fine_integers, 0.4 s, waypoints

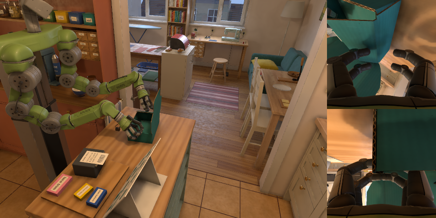R 611 -70 55, 78 0 -63, 0 100 0, 5, tips 18 -12 128, 18 9 129, -18 6 126, -18 -5 126. L 607 171 79, 52 -48 -71, 0 83 -56, 46, tips 18 31 131, 18 -31 132, -18 -30 131, -18 30 131. Base. Camera 883 -1007 808, -13 85 -51, 98 17 3
61056,-7049,5549,-46,22482,-10,488,1827,-1177,12835,1842,911,12873,-1842,577,12554,-1842,-490,12606,60721,17086,7914,-2133,24937,-7684,4590,1808,3084,13089,1842,-3106,13194,-1842,-3044,13069,-1842,3045,13059,0,0,0

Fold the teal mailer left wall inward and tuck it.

61104,-7205,4229,-13,22624,-18,0,1833,-401,12499,1842,-285,12149,-1842,-244,12320,-1842,278,12277,60859,14591,7389,-1615,24254,-4527,4724,1806,3092,13090,1842,-3205,13238,-1842,-2978,13096,-1842,3054,13053,0,-4,3
